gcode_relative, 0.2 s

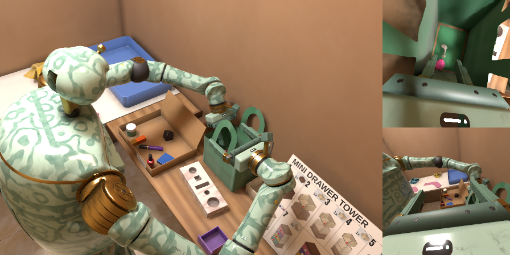R 461 -136 382, -11 99 -7, 99 11 0, 110. L 606 58 116, 5 -49 -87, -99 -11 0, 44. Base. Camera -27 -767 1180, 36 62 -70, 88 -48 2

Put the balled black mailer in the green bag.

T2 G91 G1 X0.5 Y-0.1 Z13.4
